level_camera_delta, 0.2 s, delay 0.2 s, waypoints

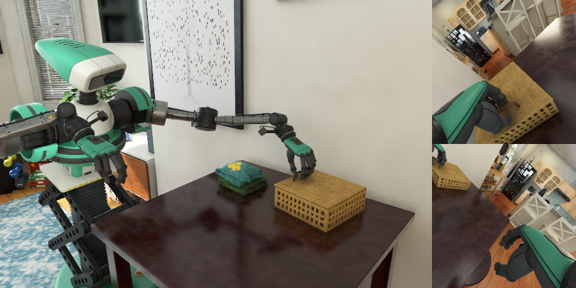R -298 385 863, 14 98 -9, 84 -17 -51, 36, tips 15 21 124, 23 72 126, 7 73 125, -10 40 66, -21 39 59. L 289 506 1134, 8 99 -12, -57 14 81, 20, tips 15 -29 124, 21 -65 125, 4 -65 125, -13 -65 122, -27 -67 109. Camera 1352, -1 32 95, 100 3 0

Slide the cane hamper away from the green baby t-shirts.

R501500500499499500501t500500500i500501499m500500500l500500499 L500499501500500500508t500505500i500495500m500495500r500495500l500495500
